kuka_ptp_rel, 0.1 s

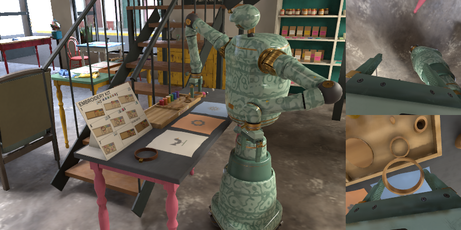R joints -33 141 -45 136 147 11 20, 180 -462 919, -1 -1 -100, -76 -65 1, 99. L joints -42 76 19 131 89 -89 64, 259 402 891, 0 0 -100, 0 -100 0, 110. Torso joints 371. Base. Camera 932 1450 1520, -27 -90 -35, -96 30 -2

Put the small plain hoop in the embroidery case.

R: PTP_REL {A1 -1.05, A2 1.43, A3 3.30, A4 -1.62, A5 0.80, A6 -2.35, A7 3.42}
R: GRIP(96.4)
L: PTP_REL {A1 -0.03, A2 -0.04, A3 0.05, A4 0.03, A5 0.00, A6 -0.04, A7 0.01}
